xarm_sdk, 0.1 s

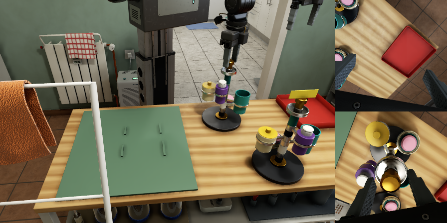R 496 4 278, 0 0 -100, -32 95 0, 51. L 562 264 393, 0 0 -100, 0 100 0, 110. Base. Camera 1112 -619 647, -71 40 -58, 50 87 0
right.set_servo_cartesian([495.6, 3.7, 277.5, -180.0, -0.1, -161.4])
right.set_gripper_position(397)
left.set_servo_cartesian([562.5, 264.2, 393.1, -180.0, -0.1, -180.0])
left.set_gripper_position(850)
base.move(0.0, 0.0, 0.0)

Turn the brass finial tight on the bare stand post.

right.set_servo_cartesian([496.0, 3.7, 277.8, -180.0, -0.1, -161.5])
right.set_gripper_position(469)
left.set_servo_cartesian([562.5, 264.1, 393.2, -180.0, -0.1, -179.9])
